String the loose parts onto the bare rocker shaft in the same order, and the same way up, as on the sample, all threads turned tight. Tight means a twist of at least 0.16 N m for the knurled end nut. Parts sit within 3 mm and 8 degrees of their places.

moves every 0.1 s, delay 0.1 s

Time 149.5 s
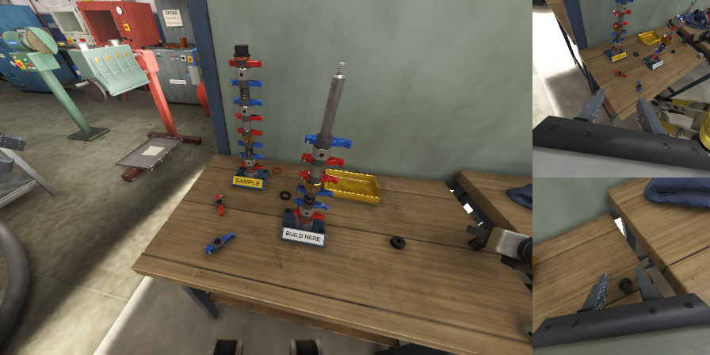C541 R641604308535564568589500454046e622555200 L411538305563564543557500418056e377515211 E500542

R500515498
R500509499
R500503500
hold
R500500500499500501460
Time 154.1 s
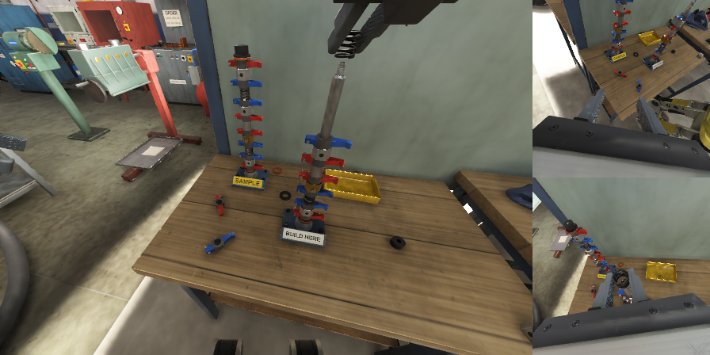C541 R529509323494565576600500508024e602487270 L411538305563564543557500417056e377515211 E500542

R500514500
R500516500
R500519500
R500527500
R500535500e503509505
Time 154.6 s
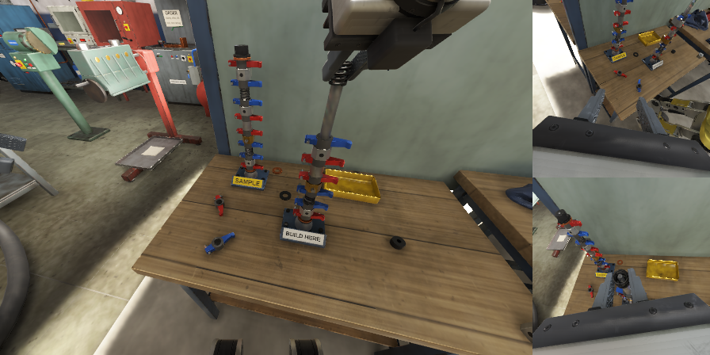C541 R529518323494564576600500508024e603490272 L411538305563564543557500417056e377515211 E500542

R500537500
R500535500
R500527500
R500518500500499500517
R500508500
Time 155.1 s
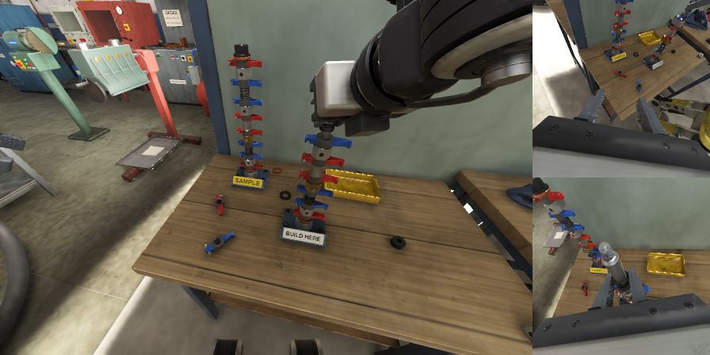C541 R529535323494564576600500508024e604495276 L411538305563564543557500418056e377515210 E500542

R500503500
hold
hold
hold
R501492491 L508507500500501500496
R503484482500499500500 L518516500500503500500
